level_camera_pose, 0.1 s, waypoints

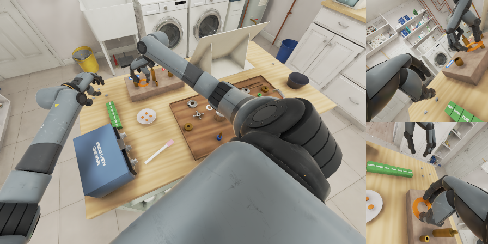R -209 508 589, -1 100 -1, -98 -1 19, 35, tips 15 19 123, 25 68 124, 6 72 125, -14 43 56. L -389 485 510, 4 88 46, -8 47 -88, 32, tips 17 -23 124, 26 -71 125, 6 -71 124, -15 -71 121. Base. Head -40 57. Camera 633, 0 83 55, 100 0 0
R448627397499600499402499519035t500500500i500500500m500500500r500500500 L403621378504588546492547412032t500500500i500500500m500500500r500500500 B500500500 E500500

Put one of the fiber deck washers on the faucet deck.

R438626406499600500405499533020t504529492i499488496m500483494 L403621378504588547492547412032 E502498
